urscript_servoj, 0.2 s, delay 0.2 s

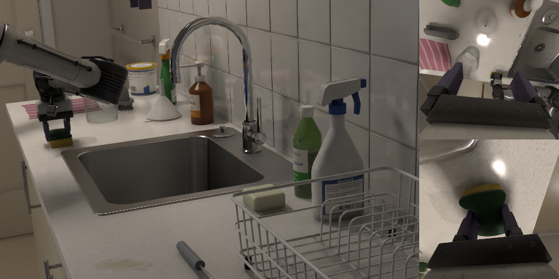R joints 63 -4 -101 105 -119 89 21, 280 135 937, 1 1 -100, -100 0 -1, 46. L joints 110 40 -97 84 104 -97 44, 584 251 1277, 0 0 -100, 0 -100 0, 94. Torso joints 605. Base. Camera 62 -1848 1432, 31 91 -27, 94 -34 -6
servoj([1.1025, -0.0638, -1.7576, 1.8257, -2.0716, 1.5488, 0.3717]) # right
rq_move(131) # right
servoj([1.9112, 0.6999, -1.6962, 1.4651, 1.8196, -1.6928, 0.7655]) # left
rq_move(0) # left
set_torso([0.605])
set_base([0.000, 0.000, 0.0000])

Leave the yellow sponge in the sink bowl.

servoj([1.1416, -0.0184, -1.7225, 1.7026, -2.0146, 1.4946, 0.2037]) # right
rq_move(136) # right
set_base([0.000, 0.000, 0.0001])
